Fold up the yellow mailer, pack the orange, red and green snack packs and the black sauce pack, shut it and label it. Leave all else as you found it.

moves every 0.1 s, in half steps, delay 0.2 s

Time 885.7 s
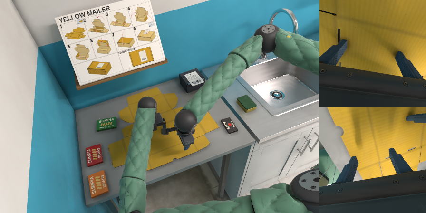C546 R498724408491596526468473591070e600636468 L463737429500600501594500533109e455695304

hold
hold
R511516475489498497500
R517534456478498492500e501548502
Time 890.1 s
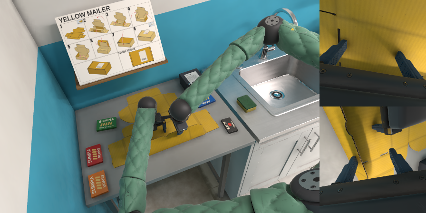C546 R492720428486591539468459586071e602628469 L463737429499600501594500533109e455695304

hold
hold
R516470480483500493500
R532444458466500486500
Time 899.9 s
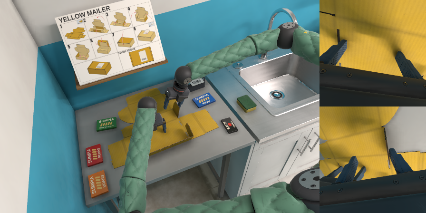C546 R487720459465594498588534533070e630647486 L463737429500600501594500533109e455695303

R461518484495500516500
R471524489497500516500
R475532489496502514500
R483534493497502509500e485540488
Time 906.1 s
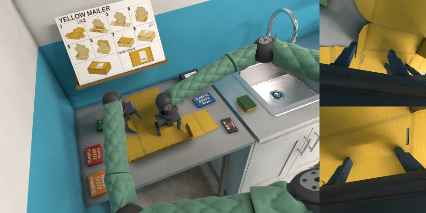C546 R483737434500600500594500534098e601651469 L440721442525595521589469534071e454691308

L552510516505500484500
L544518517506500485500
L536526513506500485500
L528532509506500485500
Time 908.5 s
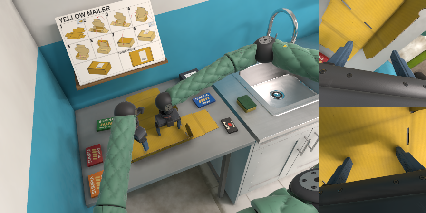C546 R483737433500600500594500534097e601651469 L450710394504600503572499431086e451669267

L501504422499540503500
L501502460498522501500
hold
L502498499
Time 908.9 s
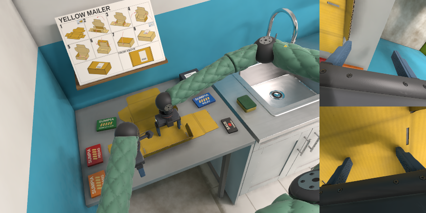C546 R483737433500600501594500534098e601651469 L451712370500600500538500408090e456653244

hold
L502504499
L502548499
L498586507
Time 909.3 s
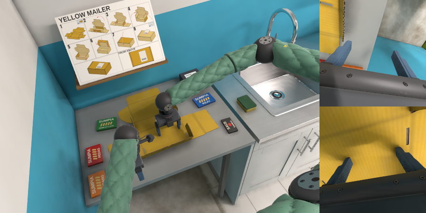C546 R483737433500600500594500534098e601651469 L451713368500600499535499406090e457652243

L485570537
L471528571
L469502590
L481498593e480566597
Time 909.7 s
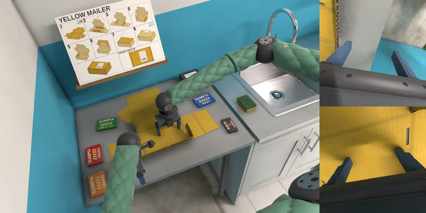C546 R483737433500600500594500534098e601651469 L449725371501600499535499406090e456657246

L509496583e485556587
L537494566
L561496543
L574496526
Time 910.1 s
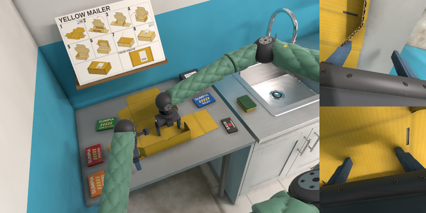C546 R483737433500600500594500534097e601651469 L445726389501600499535499406090e452670263

L578496506
L575498492
L561498480
L544498475502502499479
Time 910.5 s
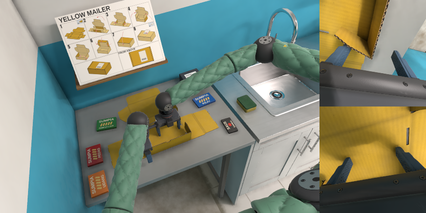C546 R483737433500600500594500534097e601651469 L457725395500600499536499407090e451675270

L522496490
L504496511500500500460
L494496525498500501469
L492496528500500500470
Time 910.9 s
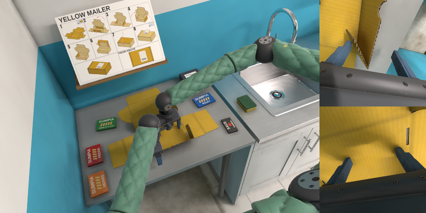C546 R483737433500600500594500534098e601651469 L468725392500600501535501406081e452674267

L492496528
L491502528500500500490
L491502528500500500480
L491498524
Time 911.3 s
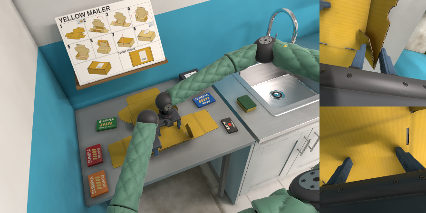C546 R483737433500600500594500534098e600651469 L466724397500600500535500406030e451676272

L494498515
hold
hold
hold
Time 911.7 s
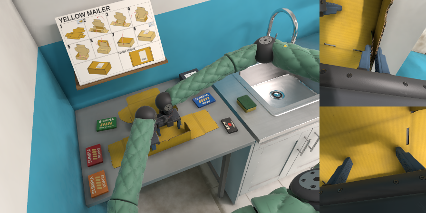C546 R483737433500600500594500534098e600651469 L464725402500600500535500406011e451679277

L498488501500500500519
L497472505500500500540
L499440504500500500540
L498420507500500500540
L479436530500500500537
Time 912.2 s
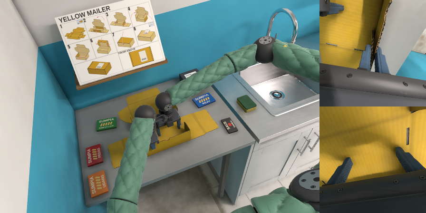C546 R483737433500600500594500534097e600651469 L464723403500600500535500406016e451679278

L455470560500500500537
L434490585e498518594
L424494599500500500516e500516606
L421496604
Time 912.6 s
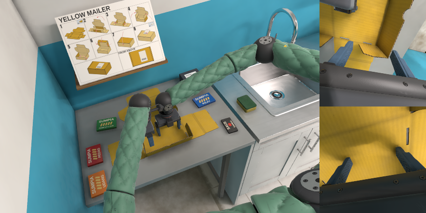C546 R483737433500600500594500534098e600651469 L459711409500600500535500406093e450678285

L427506603
L445536594
L463566578
L482576546
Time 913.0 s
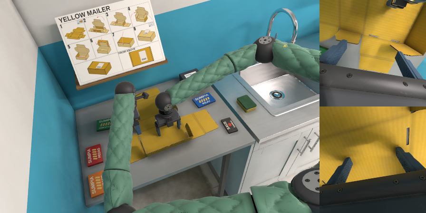C546 R483737433500600500594500534098e600651469 L443711430501600500535499406109e450680306

L494562515
L501536497
L503512497501500502500
hold
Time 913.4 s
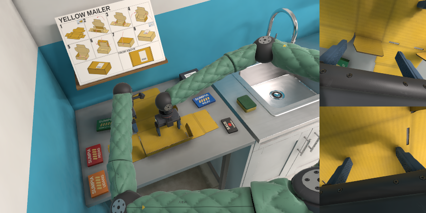C546 R483737433500600500594500534098e600650469 L437725440501600500535499406109e453685315

L504498501
hold
hold
hold
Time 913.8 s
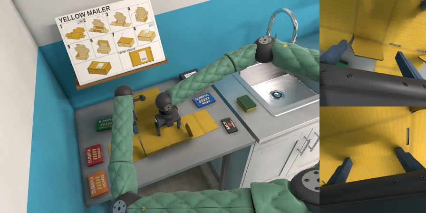C546 R483737433500600500594500534098e600650469 L438727440500600500535500406109e453686315

L502498499
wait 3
L502518493
L500534487
L501528485
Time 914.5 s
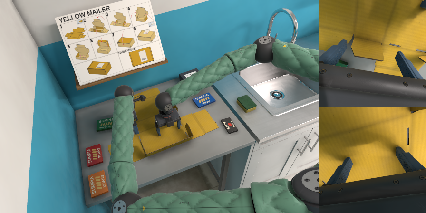C546 R483737433500600500594500534098e600650469 L438727440500600500535500406109e453686315

L504504486
L506486487
L508476485
L508464480496502499500
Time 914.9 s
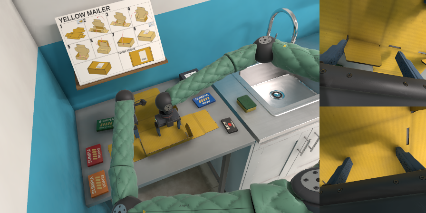C546 R483737433500600500594500534098e601650469 L438732438500600500535500406110e453688312

L510456473491502497500
L514452466488500496500
L518454458485500494500
L520462451484500495500e493478498
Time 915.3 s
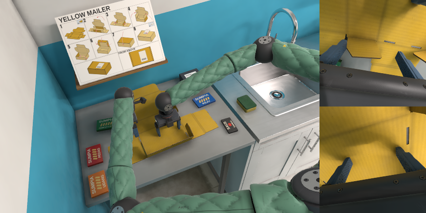C546 R482737433500600500594500535098e600650469 L439724434501600498534498406110e452686310

L520468447483500493500e490468489
L522480446488500496500e489466479
L521492444e492478469
L520504447e496492470
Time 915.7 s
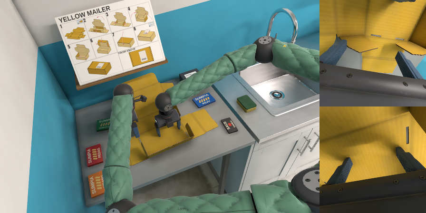C546 R482737433500600500594500535098e600650468 L442717425504599490534489407110e450680307

L518512454
L514514472
hold
L505512496
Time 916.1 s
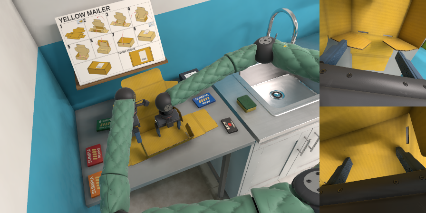C546 R483737433500600500594500535099e600651468 L445715417503599490534489407109e449676297

hold
L506512494492500496500
L513512483490494495500
L520516470488490496500
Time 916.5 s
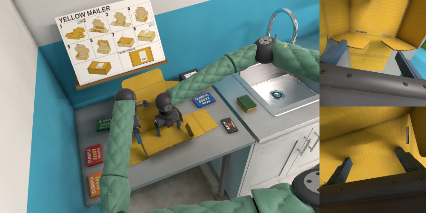C546 R483737433500600500594500535099e600651468 L445715416503599490535490407109e448675296

L523522461488492496500
L520526459488498496500
L513526475492500496500
L504522494497500497477
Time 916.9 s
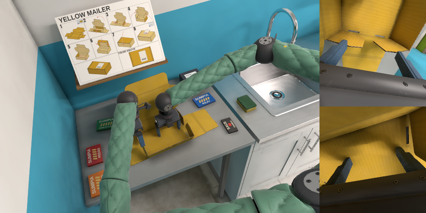C546 R483737433500600500594500535099e600651468 L449717410505599487539486409108e449675293

L497520509500500500500
L494522519503500501460
L492526522512500504466
L498526513520500508500
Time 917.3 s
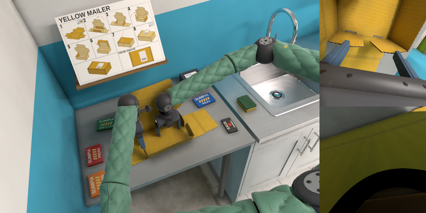C546 R483737433500600500594500535099e600651468 L449718410504599489538489408088e449676290

L501522502515500506500
L504520499505500503500
hold
hold
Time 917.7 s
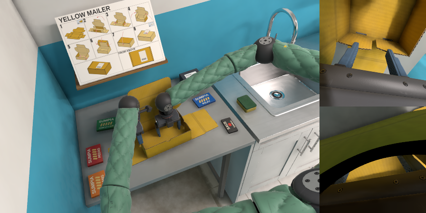C546 R483737433500600500594500535099e600651468 L447719414500600501539501408061e449676288

R506478504502498493490e484488489
R504434505503496495473e492462494
R504388505502494499500e499444503 L506520494
R515370508503494503460e519434513
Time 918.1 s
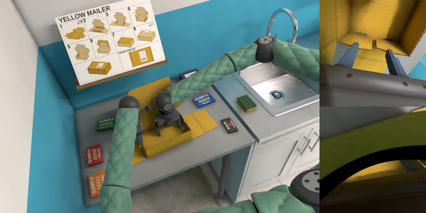C546 R483735433501600500593499536099e600650468 L447719414499600501539501408061e449676288

R553402526513496506469e546440531 Le501516508
R589430546523498511463e577436548
R616462558527500512500e596440554
R625482559529500511475e601454550
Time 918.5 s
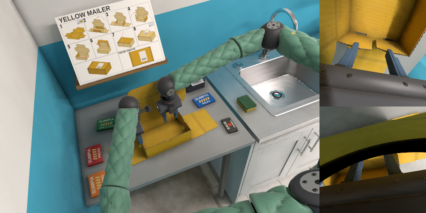C546 R489713437498600506592500539036e606636473 L447719414500600501539501408062e449677288

R623492560529500511500e599466545
R622502561527500510500e600474540
R619524559522500508500e597496537
R612548557515500506500e591514533
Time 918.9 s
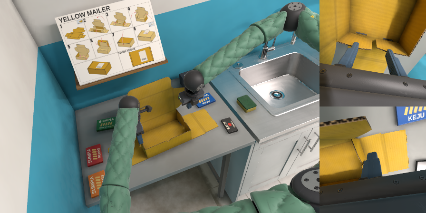C546 R513710450488596526592500539000e628624484 L447719414499600501539501408061e449675287

R602570552511500503500
R585580545509500501500
R549576526
R520564510e499542504
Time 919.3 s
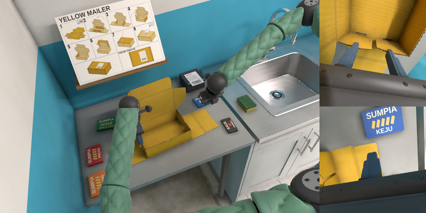C546 R533719460485592536592500539000e649624491 L447719414499600501539501408061e449675287

R504536499
R501512497
R501498497501500502500
hold
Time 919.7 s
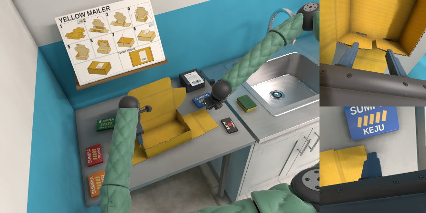C546 R539732464485591537592499539000e652631493 L447719414500600501539501408061e449675287

hold
R504516499
R504532499
R499530496
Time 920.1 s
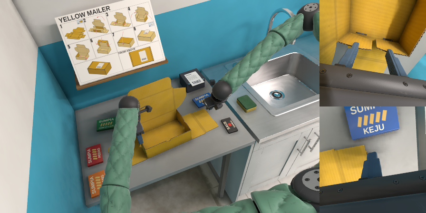C546 R539732464484591538592500539000e652631493 L447719414499600501539501408061e449675287

R494508496
R491498492
R492494494
R494488496497500505500e497500499
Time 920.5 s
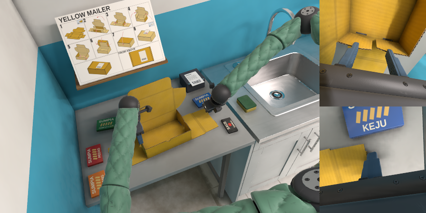C546 R538737463484591538592500539000e651635493 L447719414499600501539501408061e449675287

R494476496495500510500
R489460493493500517500
R484450491491500524500
R477446489489500529500
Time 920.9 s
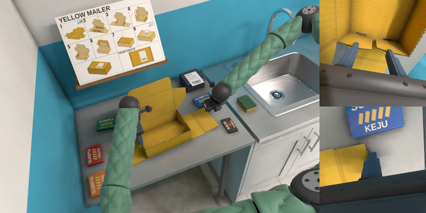C546 R538734463481591536592503539000e652634493 L447719414499600501539501408061e449676287

R475452489488500527500e537510509
R485468492491500518500
hold
hold
